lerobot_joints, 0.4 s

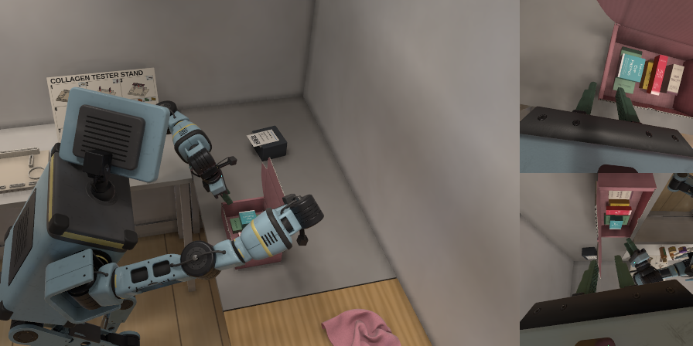R joints 141 15 -66 23 -63 106 100, 663 -166 298, -3 70 -71, -97 -18 -14, 30. L joints 135 29 -86 109 -102 92 79, 544 92 113, 42 1 -91, 0 -100 -2, 36. Torso joints 312. Base. Camera 271 -1158 1464, 21 69 -69, 97 -25 5
{"right_j1.pos": 141.2, "right_j2.pos": 15.3, "right_j3.pos": -66.5, "right_j4.pos": 22.5, "right_j5.pos": -63.0, "right_j6.pos": 106.0, "right_j7.pos": 100.2, "right_grip.pos": 28, "left_j1.pos": 134.6, "left_j2.pos": 28.7, "left_j3.pos": -86.3, "left_j4.pos": 108.5, "left_j5.pos": -102.1, "left_j6.pos": 91.9, "left_j7.pos": 78.9, "left_grip.pos": 33, "t1.pos": 311.5, "forward.pos": 0.0, "left.pos": 0.0, "turn_left.pos": 0.0}

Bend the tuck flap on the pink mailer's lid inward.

{"right_j1.pos": 138.1, "right_j2.pos": 17.9, "right_j3.pos": -64.0, "right_j4.pos": 28.8, "right_j5.pos": -60.8, "right_j6.pos": 96.7, "right_j7.pos": 110.7, "right_grip.pos": 28, "left_j1.pos": 134.6, "left_j2.pos": 28.8, "left_j3.pos": -86.3, "left_j4.pos": 108.6, "left_j5.pos": -102.1, "left_j6.pos": 91.8, "left_j7.pos": 79.0, "left_grip.pos": 33, "t1.pos": 311.5, "forward.pos": -0.1, "left.pos": 0.0, "turn_left.pos": 0.0}
